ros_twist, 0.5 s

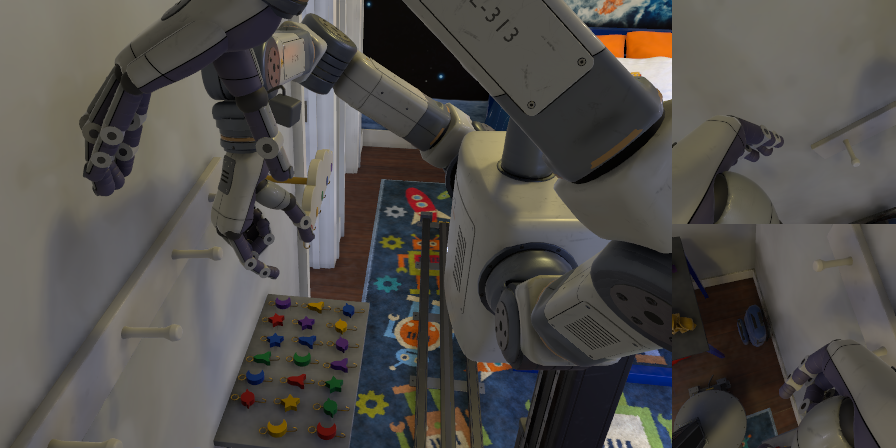R 375 161 699, -53 -14 -83, 67 53 -52, 29, tips 15 15 125, 15 75 125, 6 44 74, -10 40 66, -21 39 59. L 412 369 921, 0 0 -100, -100 0 0, 96, tips 15 12 123, 21 -106 124, 4 -106 125, -13 -107 122, -28 -104 102. Base. Camera 310 763 1120, 1 -85 -53, -100 -1 0

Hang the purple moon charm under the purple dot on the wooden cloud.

right_twist: {linear: {x: -0.100, y: 0.091, z: -0.130}, angular: {x: 0.37, y: 0.89, z: 0.48}}
right_gripper: {position: 0.028}
right_thumb: {thumb_x: 0.000, thumb_y: 0.004, thumb_z: 0.000}
right_index: {index_x: 0.000, index_y: 0.005, index_z: 0.000}
right_middle: {middle_x: 0.000, middle_y: 0.000, middle_z: 0.000}
right_ring: {ring_x: 0.000, ring_y: 0.000, ring_z: 0.000}
right_little: {little_x: 0.000, little_y: 0.000, little_z: 0.000}
left_twist: {linear: {x: 0.000, y: 0.000, z: 0.000}, angular: {x: 0.00, y: 0.00, z: 0.00}}
left_gripper: {position: 0.096}
left_thumb: {thumb_x: 0.000, thumb_y: 0.000, thumb_z: 0.000}
left_index: {index_x: 0.000, index_y: 0.000, index_z: 0.000}
left_middle: {middle_x: 0.000, middle_y: 0.000, middle_z: 0.000}
left_ring: {ring_x: 0.000, ring_y: 0.000, ring_z: 0.000}
left_little: {little_x: 0.000, little_y: 0.000, little_z: 0.000}
cmd_vel: {linear: {x: 0.000, y: 0.000}, angular: {z: 0.000}}
